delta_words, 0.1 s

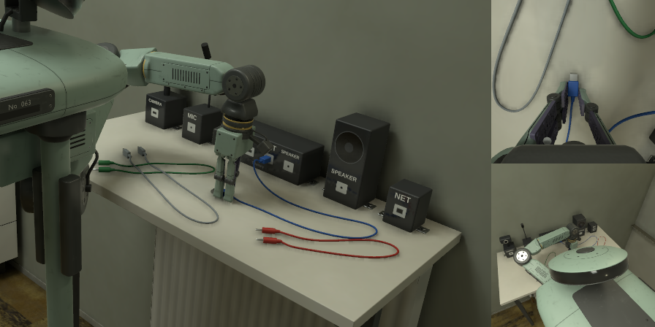R 21 573 1232, -4 100 2, 45 0 89, 17. Base. Camera 592, 4 38 92, 99 -11 0

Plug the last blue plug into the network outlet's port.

R down 1 tipaway 0 close 9 B500500500
